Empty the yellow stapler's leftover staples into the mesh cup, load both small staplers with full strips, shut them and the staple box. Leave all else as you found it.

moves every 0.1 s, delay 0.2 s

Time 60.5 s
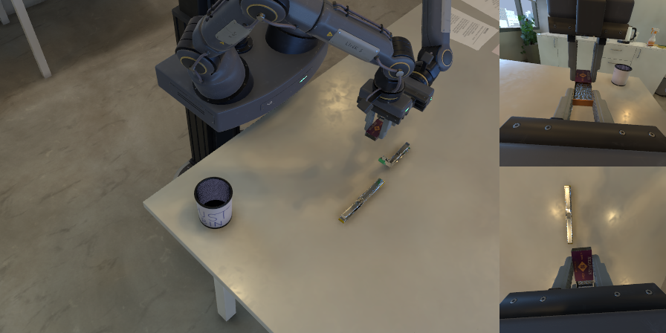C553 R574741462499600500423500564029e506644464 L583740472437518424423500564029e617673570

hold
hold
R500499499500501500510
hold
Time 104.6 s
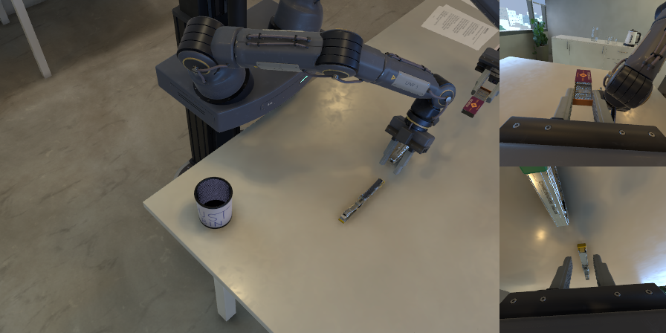C553 R590778462460582460570500429034e546690475 L639728479437518424423499563029e620681566

hold
R496503498
R493508495e498505493
R491514492e498508491
R489517492e498508491
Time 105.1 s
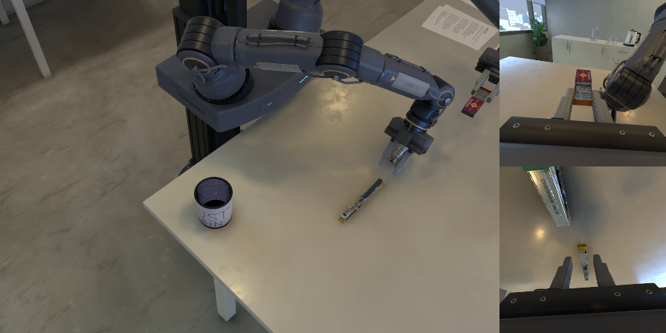C553 R589779461459582459571500429034e546691475 L639728479437518424423499563029e620681566

R490515492
R492512494
R494508496
R496505498
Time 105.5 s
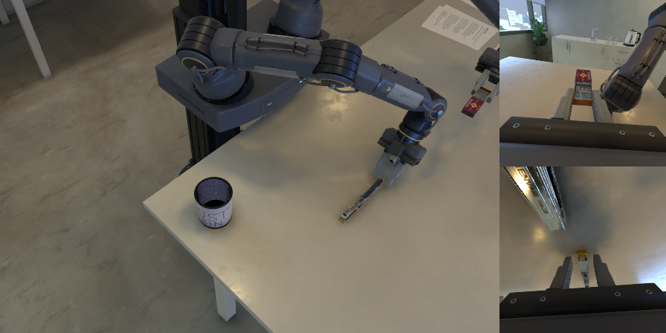C553 R586786458459582460571500429034e545693471 L639728479437518424423499563029e620681566

R498502499
hold
R499499500500500500476
hold
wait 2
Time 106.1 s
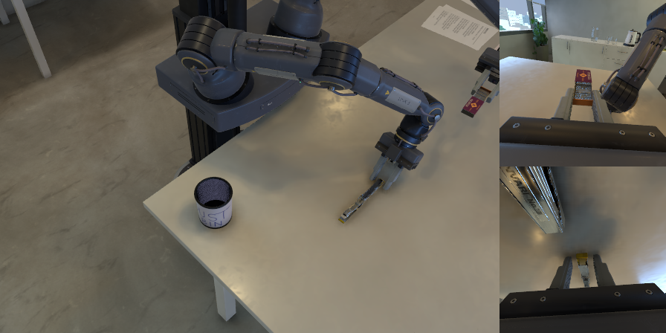C553 R584788457459582460571500429034e545694470 L639728479437518424423499563029e620681566

hold
hold
hold
R498500500500500500493
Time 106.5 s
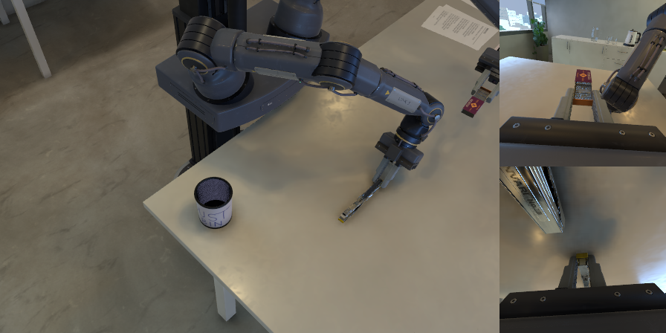C553 R584788457459582459571500429017e545694470 L639728479437518424423499563029e620681566

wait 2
R499497500503500497500
R498494499506500493500
R497490499510500489500
R497487499514500485500
R497485498517500483500
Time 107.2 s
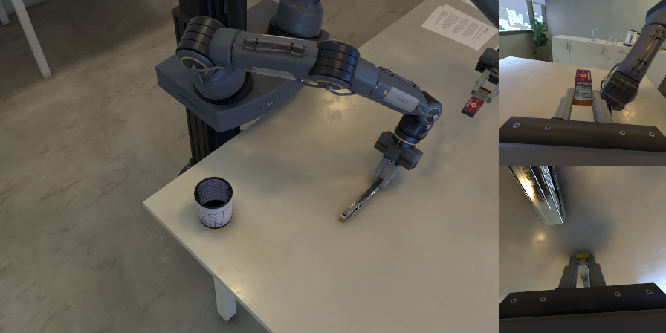C553 R584786457465587465571500429017e543691467 L639728479437518424423499563029e620681566

R496485497518500483500
R495486496517500483500
R495486496517500483500
R494487495518500483500e453500463
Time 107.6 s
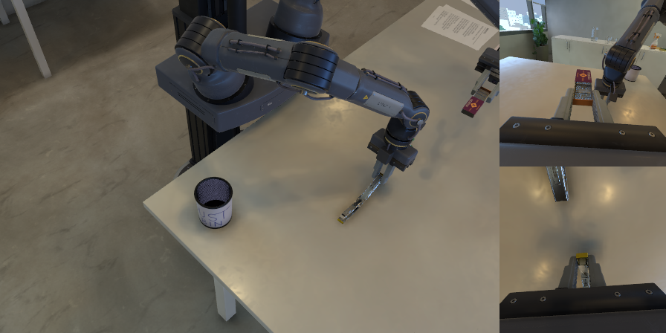C553 R583780455489599488571500429017e528679452 L639728479437518424423499563029e620681566

R492488493518500482500e449507463
R491489492518500482500
R491490493517500483500
R491491493517500484500
